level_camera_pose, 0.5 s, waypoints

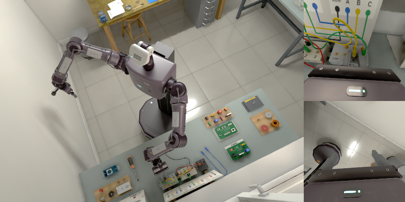R -805 1518 734, 0 100 0, -84 0 54, 110. L -50 1672 74, 37 53 -76, -90 0 -44, 19. Base. Camera 1729, -8 92 39, 100 9 0
R299879433500600500416500554110 L488918269537553424410500456019 B500500500

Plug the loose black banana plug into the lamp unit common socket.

L481902290513582445411485457030
